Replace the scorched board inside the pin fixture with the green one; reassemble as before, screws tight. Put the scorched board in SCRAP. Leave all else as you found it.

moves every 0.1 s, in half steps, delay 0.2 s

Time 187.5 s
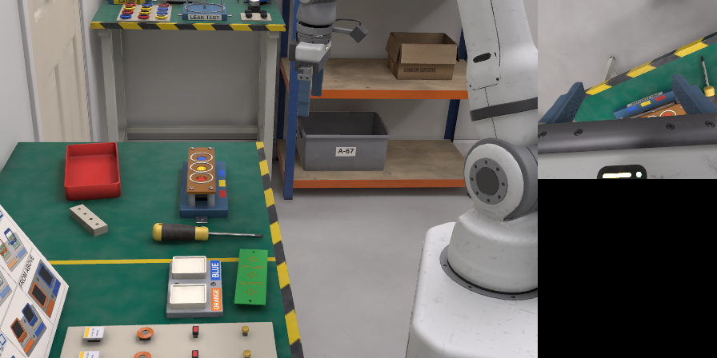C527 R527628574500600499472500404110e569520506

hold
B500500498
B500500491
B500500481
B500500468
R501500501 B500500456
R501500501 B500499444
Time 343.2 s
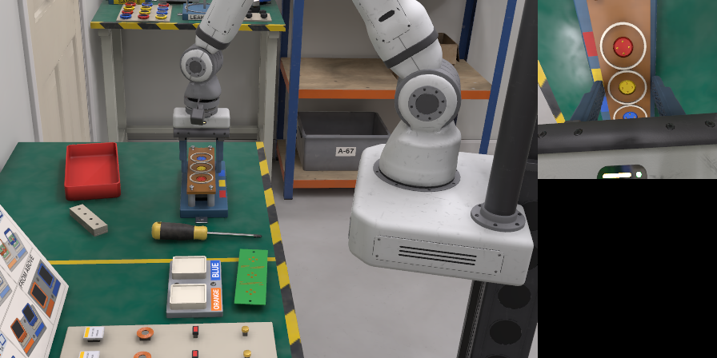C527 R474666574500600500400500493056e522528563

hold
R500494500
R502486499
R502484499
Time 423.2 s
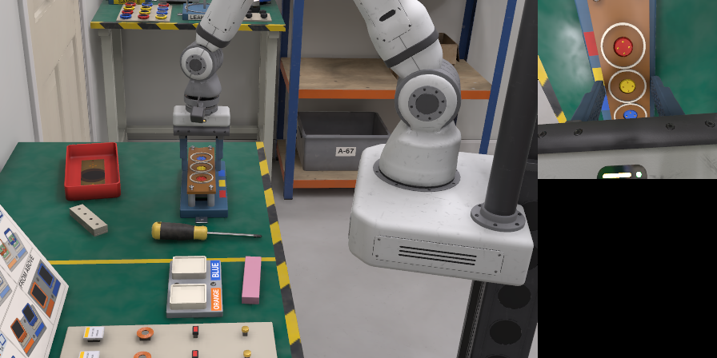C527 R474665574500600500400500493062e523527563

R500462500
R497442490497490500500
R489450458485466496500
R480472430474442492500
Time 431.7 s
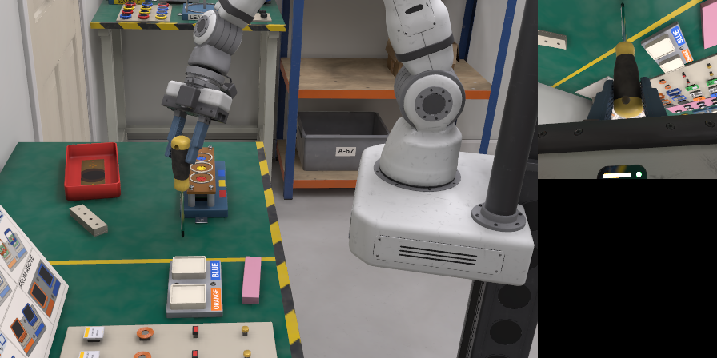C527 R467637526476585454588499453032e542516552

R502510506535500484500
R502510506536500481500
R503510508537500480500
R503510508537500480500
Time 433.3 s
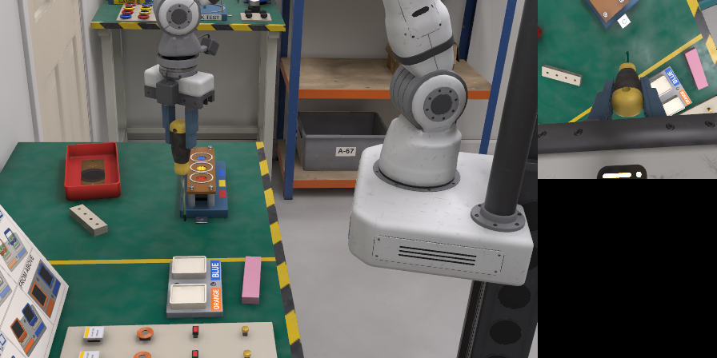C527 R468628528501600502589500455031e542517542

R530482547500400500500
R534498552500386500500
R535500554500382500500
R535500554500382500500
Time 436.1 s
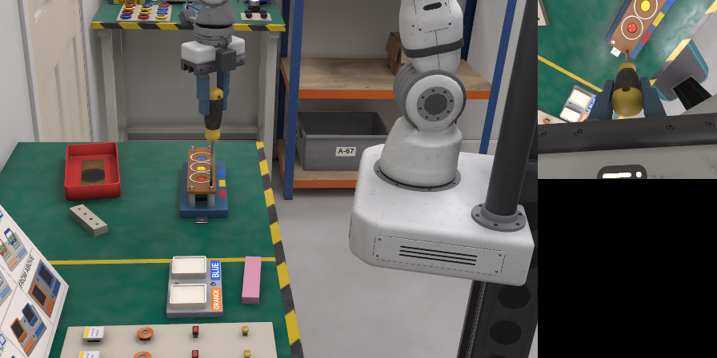C527 R480623550500600501581500559031e558512550

R494512499498622501500
R496512501498622501500
R496512501498624501500
R497510502498624501500
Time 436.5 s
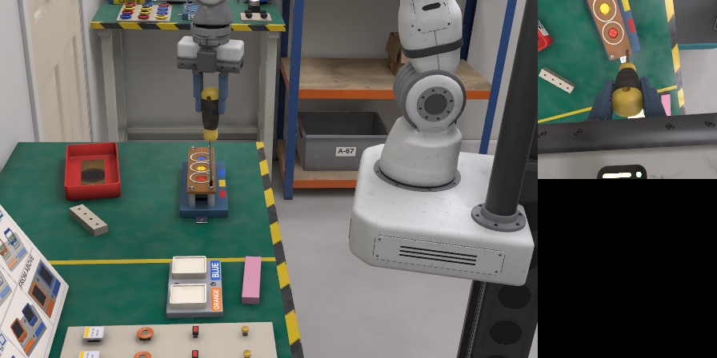C527 R480623550500600501597500475031e557512549

R497510502498622501500
R498510504498622501500
R499510506498622501500
R499510506498622501500
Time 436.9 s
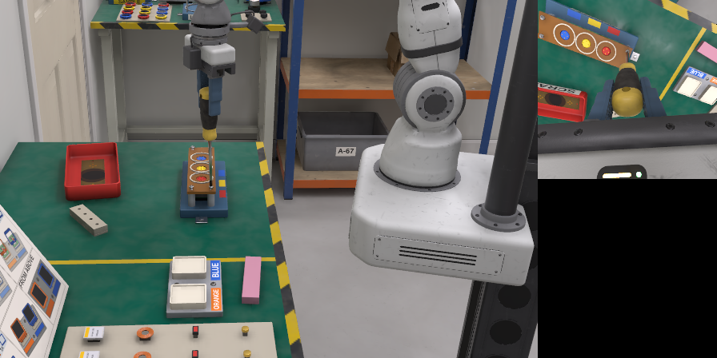C527 R479623551501600501541500409031e556512550

R501510504498622501500
R502510503498622501500
R502510503498624501500
R504510502498624501500
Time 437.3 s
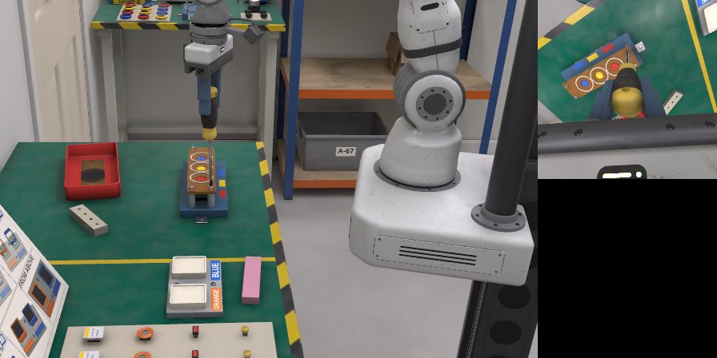C527 R479623552501600500455500411031e556512550

R503510500498622501500
R504510499498622501500
R504510499498622501500
R503510498498622501500
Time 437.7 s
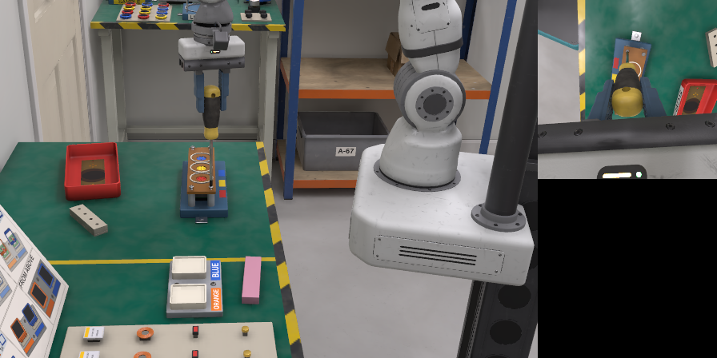C527 R480623552500600500402500479031e557512550

R503510498498622501500
R502510496498624501500
R500510497498624501500
R499510496497614500500
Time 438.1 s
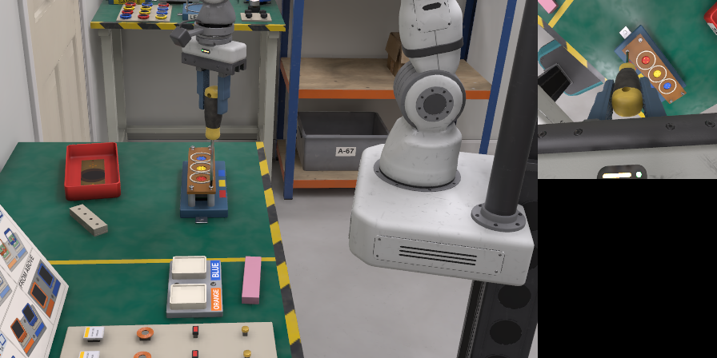C527 R481623552500600500422500563031e558512550

R500510497500572500500
R499510498500528500500
hold
hold
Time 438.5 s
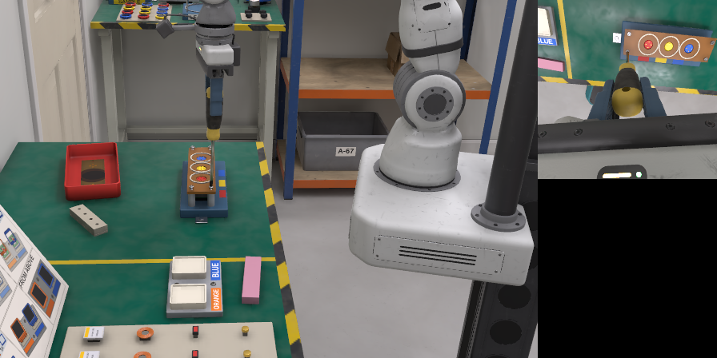C527 R481623551500600500477500597031e558512550

R500500500
R500494500500492500500
R498490501500452500500
R500492503500410500500
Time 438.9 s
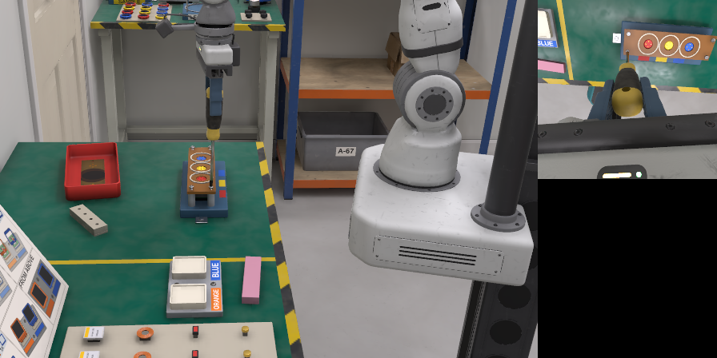C527 R481623551500600500477500597031e558512550

R500496503500390500500
R498500504500384500500
R497500502500384500500
R497500502500384500500
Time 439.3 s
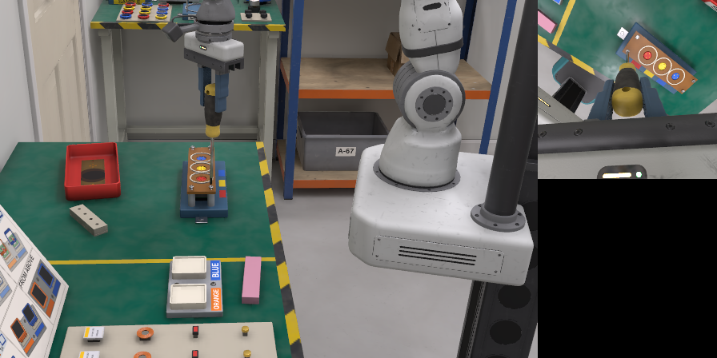C527 R481622552500600500423500564031e559511550

R496500501500384500500
R497500500500384500500
R497500500501382502500
R497500500501382502500
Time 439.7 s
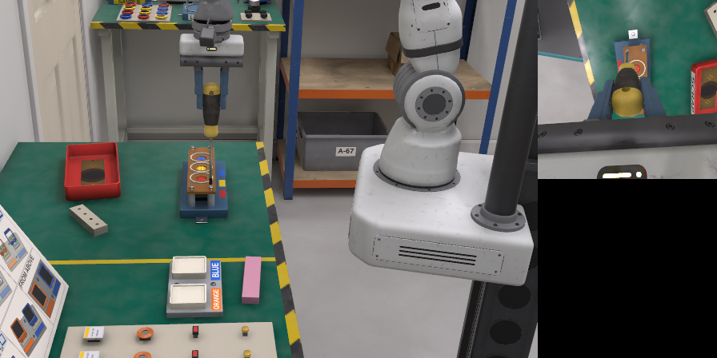C527 R480622552500600499401500483031e558512550

R498500497502384499500
R498500497502384499500
R498498497500384500500
R500498497500384500500
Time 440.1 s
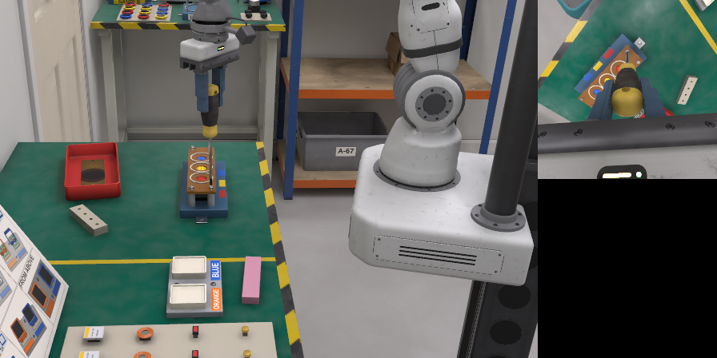C527 R479622552501600500448500414031e557512550

R500500497501382502500
R499500496501382502500
R500498497502384499500
R502500496502384499500
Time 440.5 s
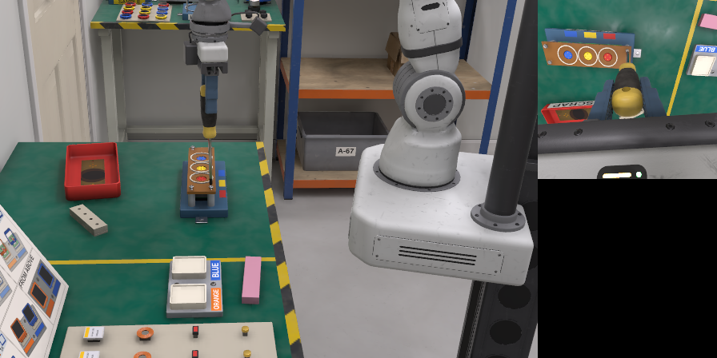C527 R479622551500600500532500405031e557512550

R502500496500384500500
R503500498500384500500
R504502499501382502500
R504504499501390502500
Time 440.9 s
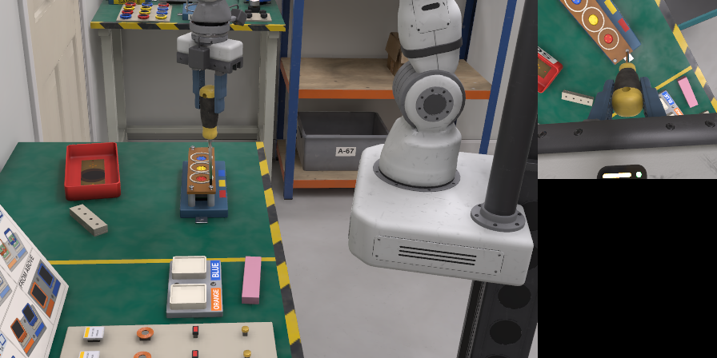C527 R479622550500600500592500462031e557512550

R503508500500432500500
R501510502500474500500
R500508500
hold
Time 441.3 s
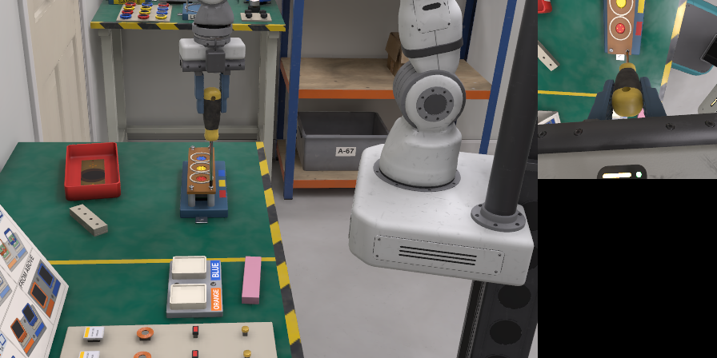C527 R480623550500600500597500523031e558512550

hold
hold
R497506500500550500500
R496506501498598501500
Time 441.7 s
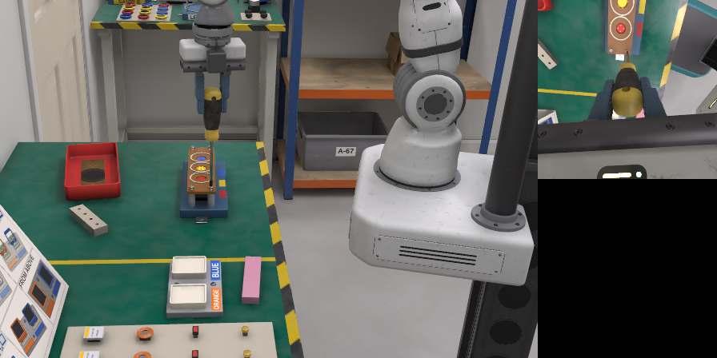C527 R480623550500600500597500524031e558512550

R496506501498616501500
R497506502498618501500
R497506502498620501500
R497506502497620500500
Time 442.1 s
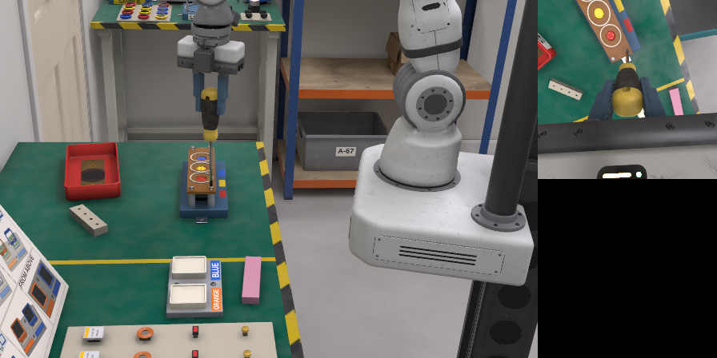C527 R480623550500600501592500460031e557512550

R497506502497618500500
R498504504498618501500
R500504503498618501500
R500504503498620501500
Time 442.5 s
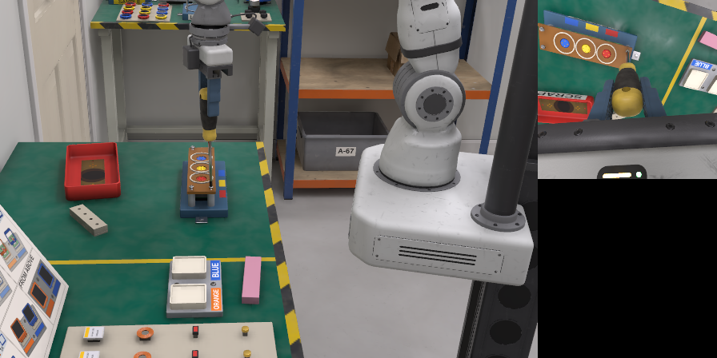C527 R479623551500600500530500405031e556512550

R500504503497620500500
R501504502498618501500
R503504500498618501500
R503504500498620501500
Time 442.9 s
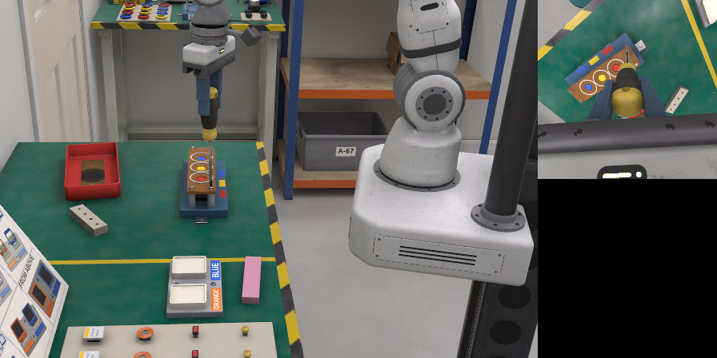C527 R479624552501600500447500415031e556512550

R503504500498620501500
R503506500498618501500
R503506500498618501500
R503506500497618502500
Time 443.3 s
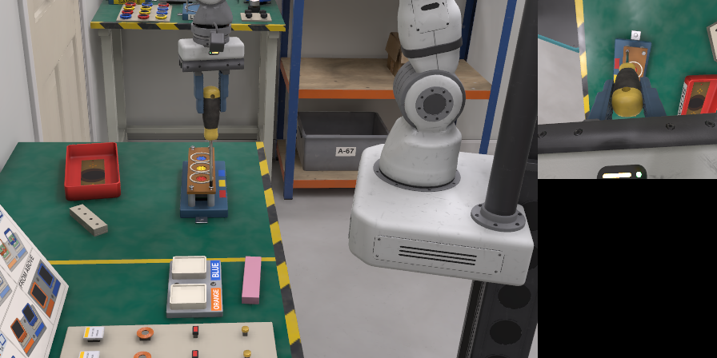C527 R480624552500600501401501485031e557512550

R502506499498620501500
R502506496498620501500
R500506497498618501500
R500504497498610501500
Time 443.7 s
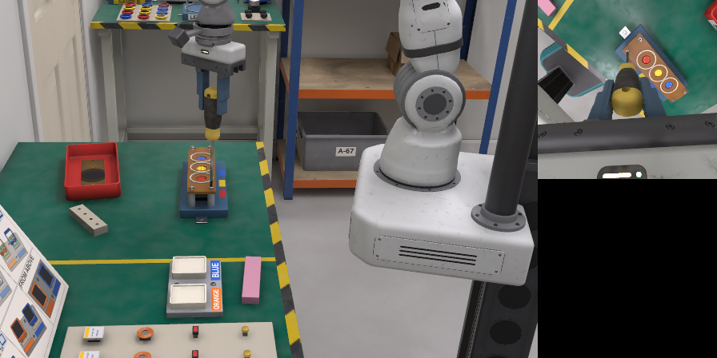C527 R481624552500600500424500565031e557512550

R499498498498572501500
R499492498501520502500
R498488501501458502500
R498492501501410502500
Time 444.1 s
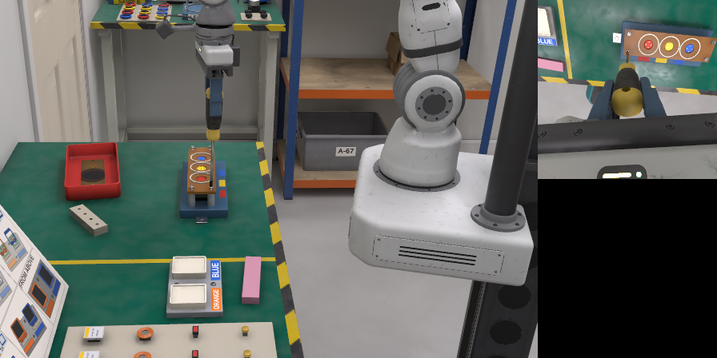C527 R481623551500600500476500597031e558512550

R500496503500390500500
R497500502500384500500
R497500502500384500500
R497500502502384499500
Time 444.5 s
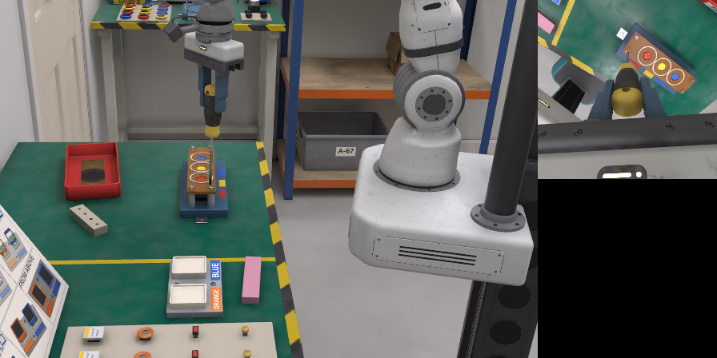C527 R480622552500600500423500564031e559511550

R497500500502384499500
R497500500500382500500
R497500500500382500500
R497498500500384500500
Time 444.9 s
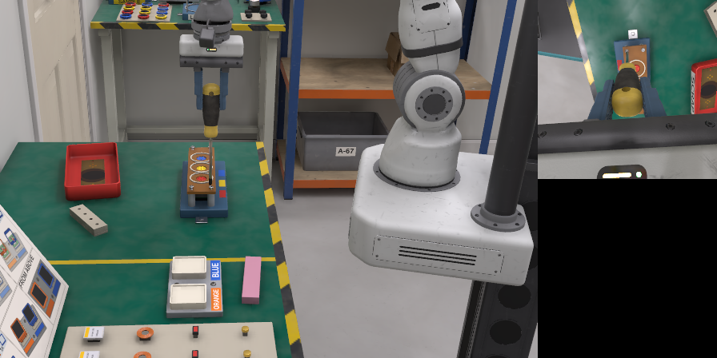C527 R480622552500600500401500483031e558512550

R498498497502384499500
R498500497501384502500
R498500497501384502500
R500500497500384500500
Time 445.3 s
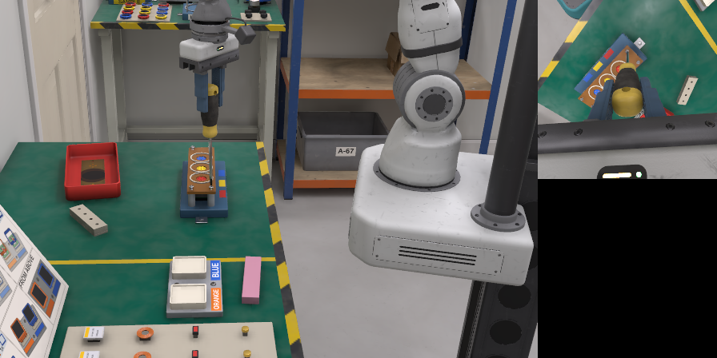C527 R479622552501600500449500414031e557512550

R500500497502382499500
R500500497500382500500
R502498496500384500500
R502498496501384502500
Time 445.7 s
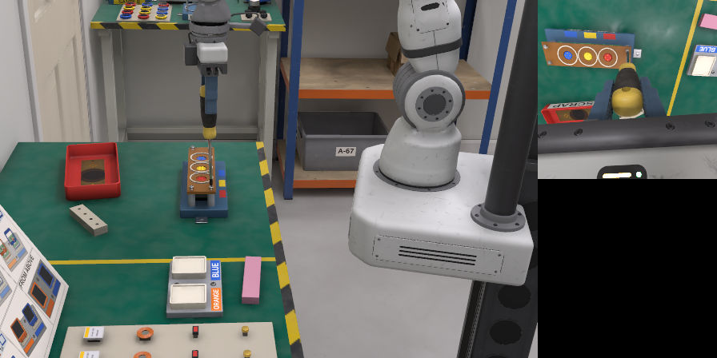C527 R479622551501600500532500405031e557512550

R503500498501382502500
R503500498502382499500
R504502499502384499500
R504504499500392500500
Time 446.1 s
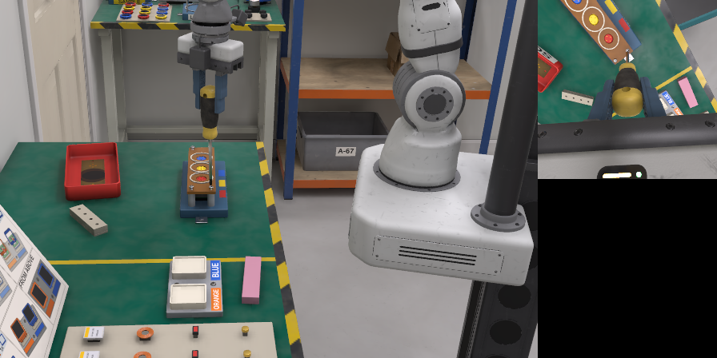C527 R479622550500600500593500462031e558512550

R503508500500432500500
R501510502500474500500
R500508500
hold
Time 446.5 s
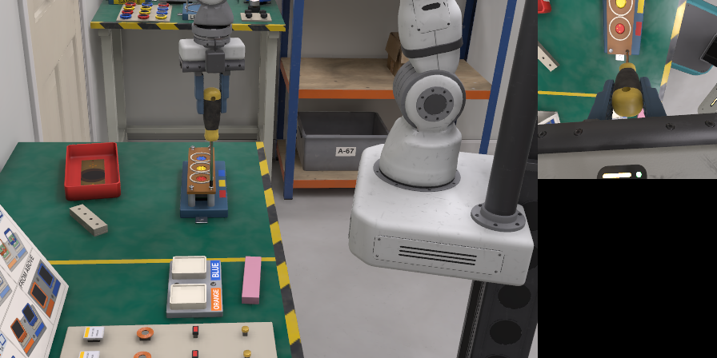C527 R480624550500600500597500523031e557512550

hold
R497506500500548500500
R497506500500596500500
R496506501498616501500
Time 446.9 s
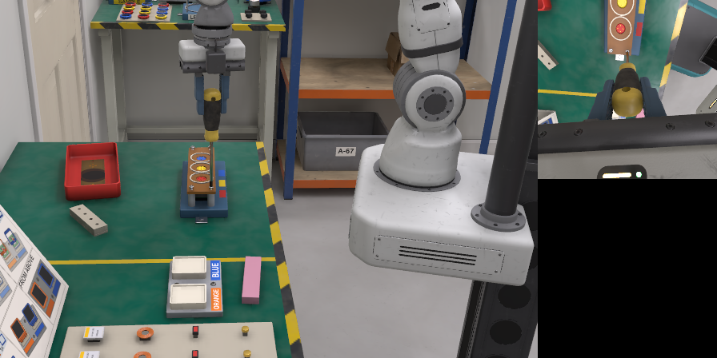C527 R480624550500600500598500521031e557512550

R497506502498618501500
R497506502498620501500
R497506502500620500500
R497506502500620500500
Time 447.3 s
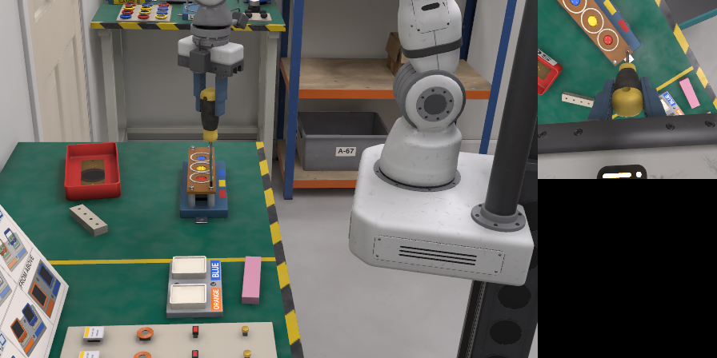C527 R479624551500600500581500442031e557512550

R500506503498618501500
R500506503498618501500
R500506503498620501500
R500506503497620500500
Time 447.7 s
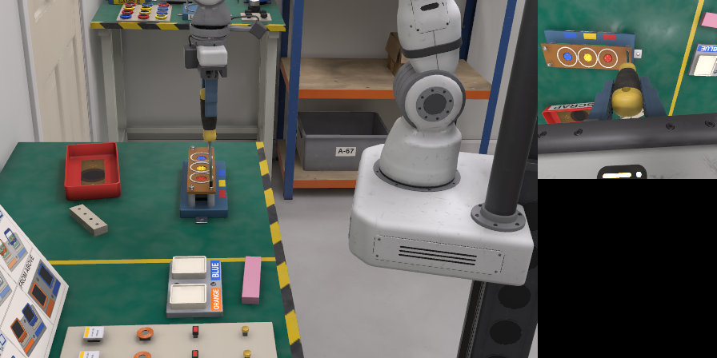C527 R479624551500600500509500400031e556512550

R500506503498620501500
R501506502498618501500
R501506502498618501500
R503506500498620501500
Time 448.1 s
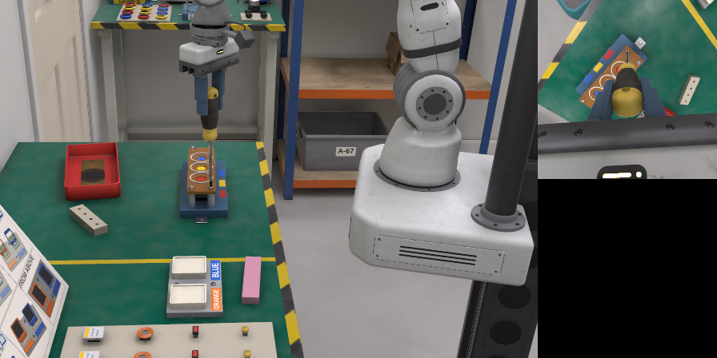C527 R479624552501600500430501428031e556512550

R503506500498620501500
R503506500500620503500
R502506499498620501500
R502506499498618501500
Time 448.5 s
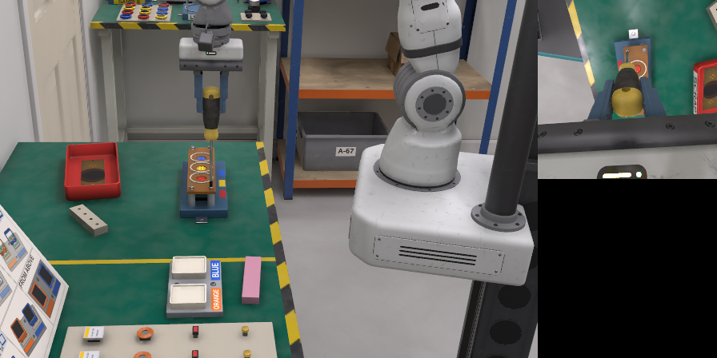C527 R480624552501600500400501506031e557512550

R502506499498618501500
R502506496500620503500
R500504497500612503500
R499498498500572500500
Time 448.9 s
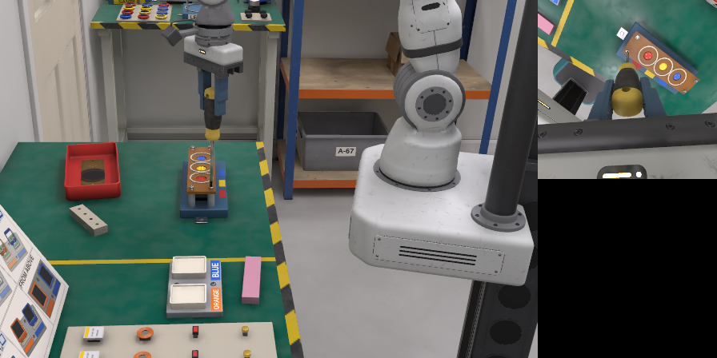C527 R481624552500600500439500580031e557512550

R497492500500520500500
R498490501501458502500
R500492503501410502500
R500496503500388500500
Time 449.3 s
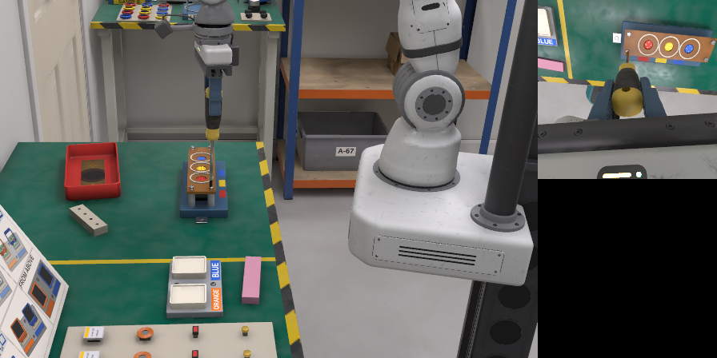C527 R480623551500600500471500596031e558512550

R497500502500384500500
R497500502500384500500
R497500502500384500500
R497500500502384499500
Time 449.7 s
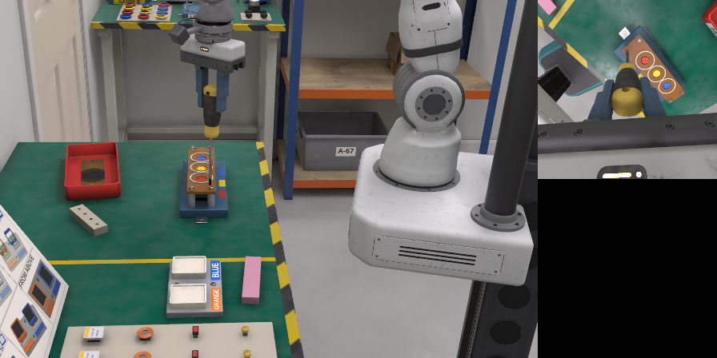C527 R480622552500600500411500545031e558512550

R497500500502384499500
R496498498500384500500
R496498498500384500500
R499500498500382500500
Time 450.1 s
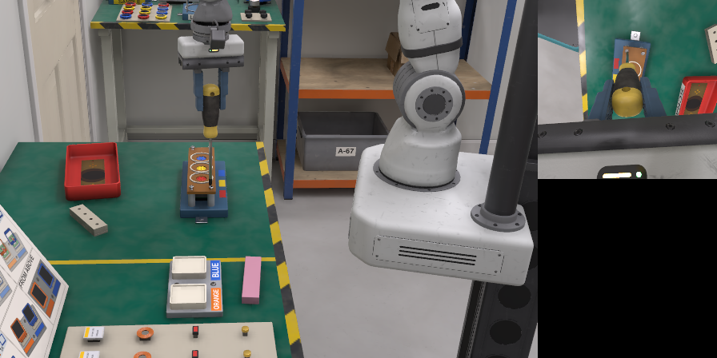C527 R479622552500600500407500462031e557512550

R500500497500382500500
R500500497501384502500
R499500496501384502500
R499500496502384499500
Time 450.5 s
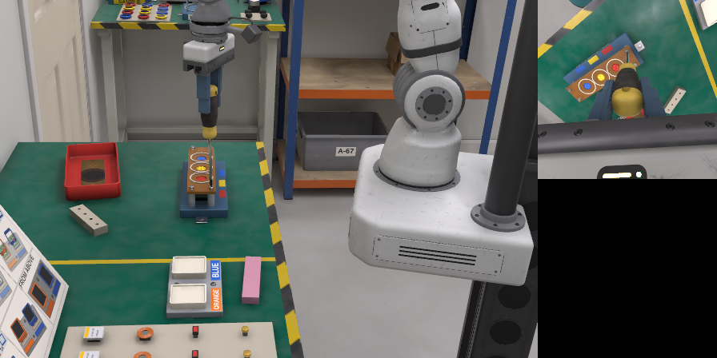C527 R479622551500600499468500405031e557512550

R500498497502384499500
R502498496500382500500
R503498498500382500500
R503500498501384502500
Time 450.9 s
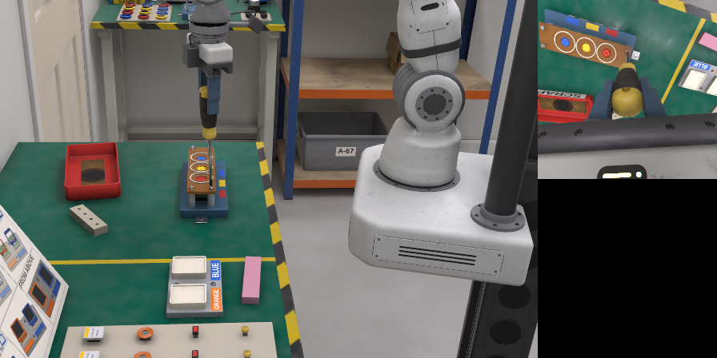C527 R479622551501600500551500414031e557512550

R502502499501384502500
R504502499500384500500
R506504501502390499500
R503508500500430500500
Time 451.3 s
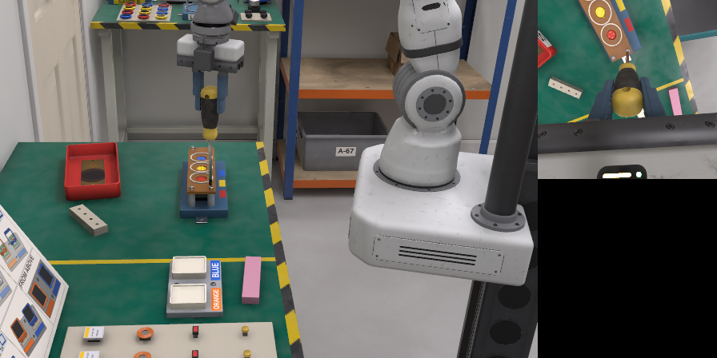C527 R479623550500600500598500482031e558512550

R500510500500474500500
R500508500
hold
hold
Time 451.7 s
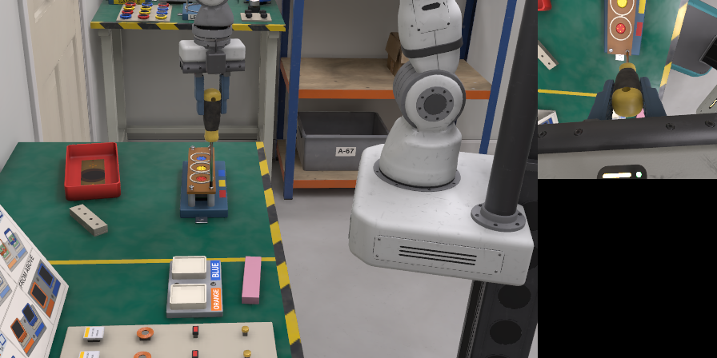C527 R480624550500600500597500524031e557512550

R498506501500548500500
R496504501500596500500
R496504501500618500500
R496504501500620500500
R497504502498618501500
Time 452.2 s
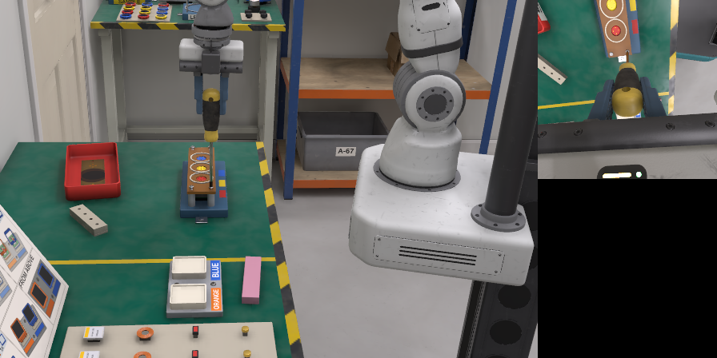C527 R480624550500600500600500491031e557512550

R497504502498618501500
R498504504498620501500
R500504503498620501500
R500504503498620501500
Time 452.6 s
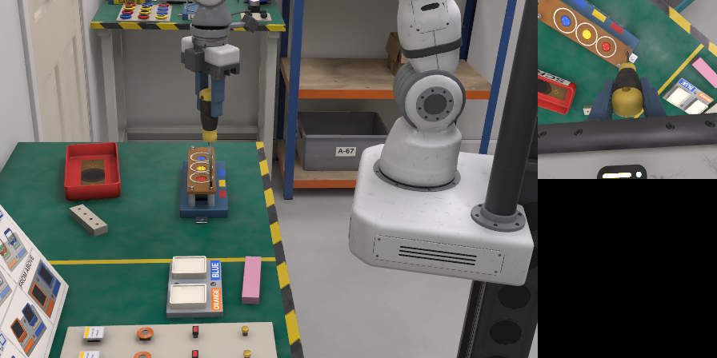C527 R479624551500600500559500419031e556512550

R500504503497618500500
R500504503497618500500
R501504502498620501500
R501506502498620501500
